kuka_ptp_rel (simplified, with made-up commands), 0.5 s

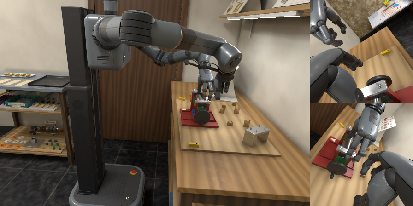R joints 69 78 -73 103 120 -52 -48, 569 -212 987, 1 1 -100, 26 97 1, 28, tips 18 16 108, 27 77 109, 6 44 75, -13 40 66. L joints 44 29 -45 103 64 -68 -15, 537 -58 945, 1 -5 -100, -22 97 -5, 96, tips 17 12 122, 29 -102 125, 6 -104 124, -13 -40 66. Torso joints 685. Base. Camera 334 -1068 1283, -4 93 -37, 100 6 4

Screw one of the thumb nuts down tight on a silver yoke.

R: PTP_REL {A1 0.02, A2 -0.07, A3 -0.01, A4 -0.06, A5 -0.02, A6 -0.03, A7 0.03}
R: GRIP(27.6)
L: PTP_REL {A1 0.18, A2 3.57, A3 3.92, A4 -3.30, A5 3.98, A6 -0.68, A7 -4.08}
L: GRIP(53.5)
L: SET_thumb({thumb_x 0.1, thumb_y -18.6, thumb_z 0.6})
L: SET_index({index_x -2.2, index_y 18.1, index_z 0.2})
L: SET_middle({middle_x 0.0, middle_y 19.0, middle_z -0.1})
